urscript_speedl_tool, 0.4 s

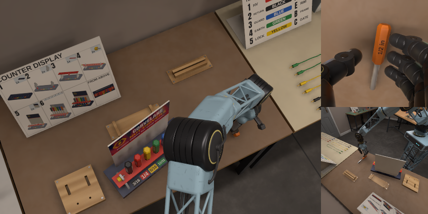R 331 1397 539, 0 100 0, -89 0 -46, 39, tips 0 -32 176, 30 30 178, 0 30 178, -30 30 178. Base. Camera 2275, 1 92 39, 100 -1 0

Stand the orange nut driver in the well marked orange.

speedl(in_tool([0.004, 0.037, 0.103, -0.02, -0.01, 0.23]), a=5)
rq_move(190)
set_thumb([0.000, 0.000, 0.000])
set_index([0.000, 0.000, 0.000])
set_middle([0.000, 0.000, 0.000])
set_ring([0.000, 0.000, 0.000])
set_base([0.000, 0.000, 0.000])
